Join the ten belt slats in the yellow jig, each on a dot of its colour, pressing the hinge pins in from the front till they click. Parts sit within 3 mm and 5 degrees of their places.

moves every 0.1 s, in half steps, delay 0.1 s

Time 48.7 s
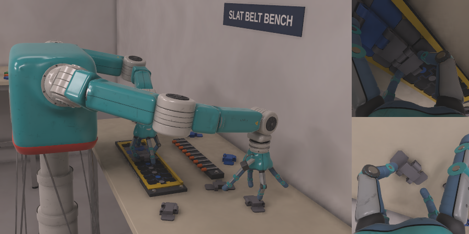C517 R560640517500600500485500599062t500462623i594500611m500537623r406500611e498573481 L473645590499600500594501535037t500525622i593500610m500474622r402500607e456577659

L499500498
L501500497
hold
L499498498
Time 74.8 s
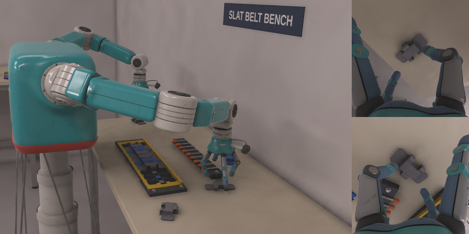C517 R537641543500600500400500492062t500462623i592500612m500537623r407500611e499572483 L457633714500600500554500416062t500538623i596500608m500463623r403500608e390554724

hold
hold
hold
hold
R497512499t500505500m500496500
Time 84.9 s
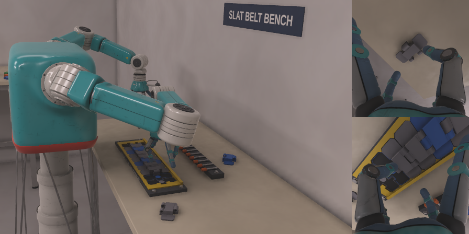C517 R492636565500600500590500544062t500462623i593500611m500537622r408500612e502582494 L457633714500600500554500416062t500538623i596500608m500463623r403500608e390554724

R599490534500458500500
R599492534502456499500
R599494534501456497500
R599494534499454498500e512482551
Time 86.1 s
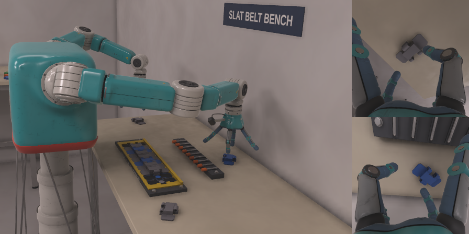C517 R551633585499600500530500595062t500462623i593500611m500538623r408500612e506574529 L457633715500600500554500416062t500538623i596500608m500463623r403500608e390554724

hold
hold
hold
R499498498
hold
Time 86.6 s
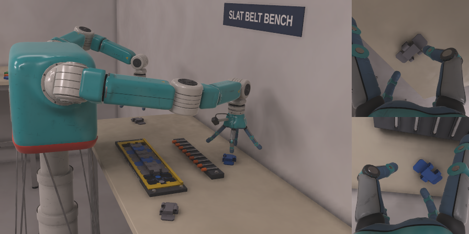C517 R553633586500600500529500596062t500462623i593500611m500538623r408500612e506574531 L457633714500600500554500416062t500538623i596500608m500463623r403500608e390554724

B500500505
B500500517
B500500532
R494496502 L494496502 B500501537
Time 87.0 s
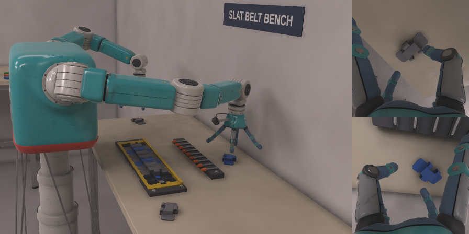C517 R554633588500600500527500596062t500462623i593500611m500538623r408500612e507574533 L455633715500600500555500417062t500538623i596500608m500463623r403500608e388554724

R497496503 L496498501 B500503526
hold
R501498496 L503498497
hold
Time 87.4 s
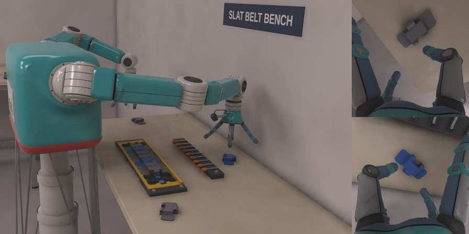C517 R553633599500600500520500598062t500462623i593500611m500538623r408500612e510574541 L445633719500600500561500421062t500538623i596500608m500463623r403500608e377554722

L497496499
hold
hold
hold
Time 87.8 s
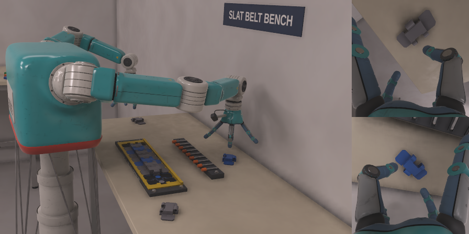C517 R553633599500600500520500598062t500462623i593500611m500538623r408500612e510574540 L445633719500600500562500421062t500538623i596500608m500463623r403500608e377554722

hold
R496506499 B500500500
R494518500
R494532502
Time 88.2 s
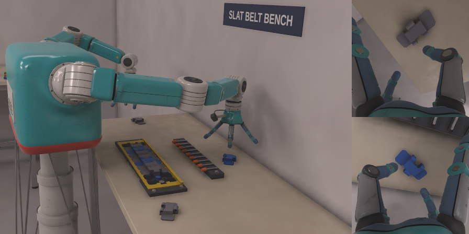C517 R552633599500600500520500598062t500462623i593500611m500538623r408500612e510574540 L445633718500600500561500421062t500538623i596500608m500463623r403500608e377554722

R497538503
R499536504
R501526504
hold
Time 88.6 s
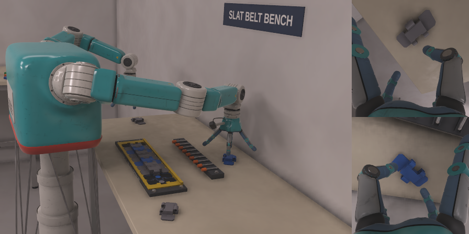C517 R552641600500600500520500598062t500462623i593500611m500538623r408500612e509578542 L445633718500600500562500421062t500538623i596500608m500463623r403500608e377554722

hold
hold
R497498499
R500500500t500504500m500495500
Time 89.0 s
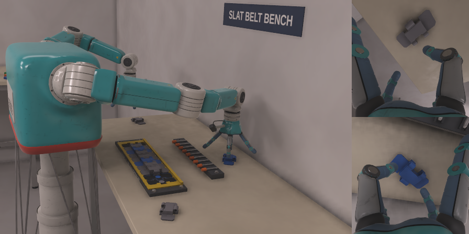C517 R552643600500600500520500598062t500462623i593500611m500538623r408500612e509579543 L445633718500600500562500421062t500538623i596500608m500463623r403500608e377554722

R503512501
R503522503t500505500m500494500
R503524503t500504500m500494500
R500514500t500504500m500494500
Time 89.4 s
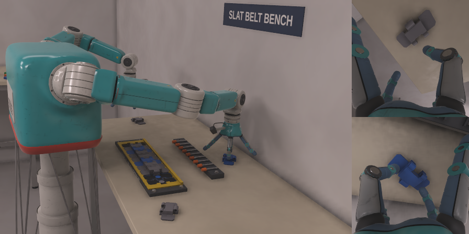C517 R553646600500600500520500598053t500466623i593500611m500533623r408500612e508581545 L445633719500600500562500421062t500538623i596500608m500463623r403500608e377554722

R497506499t500504500m500494500
Rt500504500m500494500
Rt500504500m500494499
Rt500501500m500498499
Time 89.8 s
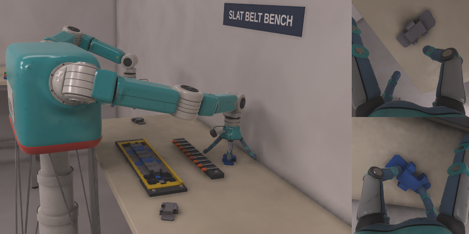C517 R553648601500600500520500598042t500471623i593500611m500527624r408500612e507582546 L445633718500600500562500421062t500538623i596500608m500463623r403500608e377554722

Rt500511496i502500498m500484493r497500498
Rt500521490i499500501m500470484r499500500
Rt500527485i497500503m500463475r503500502
R498494501i495500504m500464476r506500505
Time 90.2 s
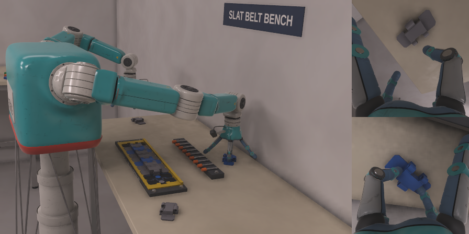C517 R553648601500600500520500598038t500473623i592500612m500525623r406500611e507582546 L445633719500600500562500421062t500538623i596500608m500463623r403500608e377554722

R497484499t500526486i495500504m500463476r505500504
R492472496i496500503r503500502
R484454488500506500500i497500502
R469442480500512500500
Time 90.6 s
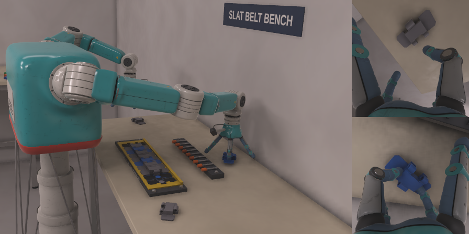C517 R552646600500600500520500598037t500474622i587500616m500524622r413500616e508581544 L445633719500600500562500421062t500538623i596500608m500463623r403500608e377554722

R447446464500520500500i498500501r503500502e523482418
R426460450500528500500e518490402
R415476441500536500500i497500502r503500502e511496400
R408486439501540502500i496500502r501500501e504498405
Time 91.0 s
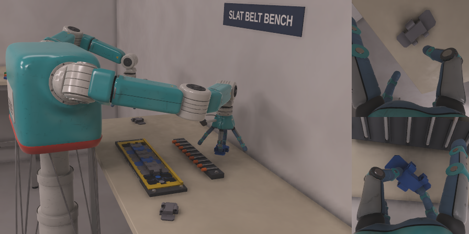C517 R540635592501600500537500593037t500474622i584500618m500524622r416500618e512577523 L445633718500600500562500421062t500538623i596500608m500463623r403500608e377554722

R405494437501542502500e497506417
R405494437501544502500e492504421
R405494437501546502500i497500501r499500499
R405492437501546502500
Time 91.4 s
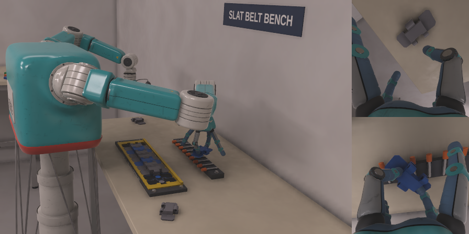C517 R523634581501600500561499580037t500474622i580500620m500524622r417500619e512578509 L445633719500600500562500421062t500538623i596500608m500463623r403500608e377554722

R408494439499542503500i496500502
R408494439499538503500
R416494444500534500500
R426494452500526500500
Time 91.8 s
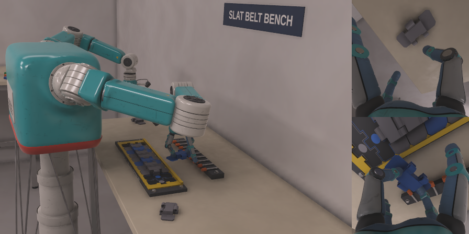C517 R503633567500600500582500557037t500474622i577500621m500524622r419500620e509578496 L445633718500600500562500421062t500538623i596500608m500463623r403500608e377554722

R448496466501518502500
R468496478501510502500
R484496490
hold
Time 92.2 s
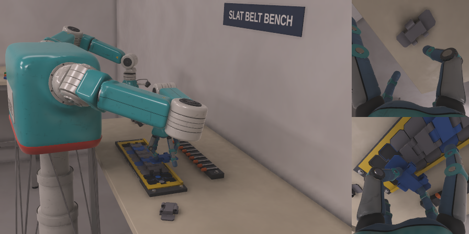C517 R491633560500600501589500545037t500474622i576500622m500524622r420500620e506578489 L445633718500600500562500421062t500538623i596500608m500463623r403500608e377554722

R500498500498500501500
R500498500
hold
hold
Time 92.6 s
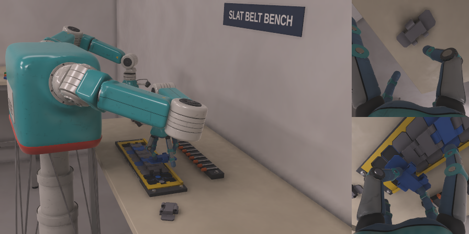C517 R491633559500600500590500544037t500474622i576500622m500524622r420500620e506578489 L445633718500600500562500421062t500538623i596500608m500463623r403500608e377554722

hold
B500500495
B500500482
L499498498 B500500466
R497498497 B500499459
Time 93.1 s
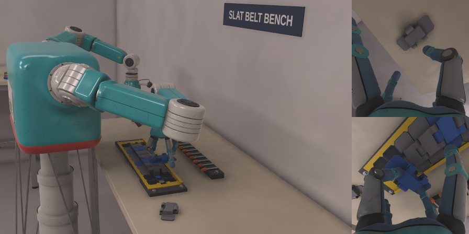C517 R490633557500600500591500542037t500474622i576500622m500524622r420500620e505578488 L449633717500600500559500419062t500538623i596500608m500463623r403500608e379554723

B500498467
L503498501 B500496483
L499498503
hold
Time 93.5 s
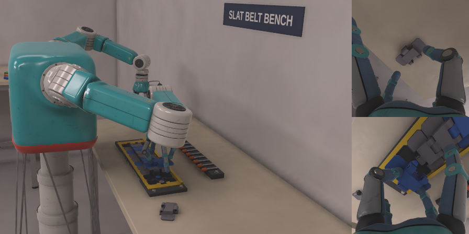C517 R488633551500600500594500535037t500474622i576500622m500524622r420500620e496578479 L460633714500600500553500415062t500538623i596500608m500463623r403500608e392554724

hold
R500496500
hold
hold
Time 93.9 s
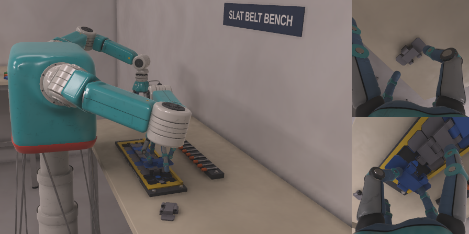C517 R488633551500600500594500535037t500474622i576500622m500524622r420500620e496578479 L460633714500600500553500415062t500538623i596500608m500463623r403500608e392554724

hold
R505500503 B500500500
R514506506
R513524502
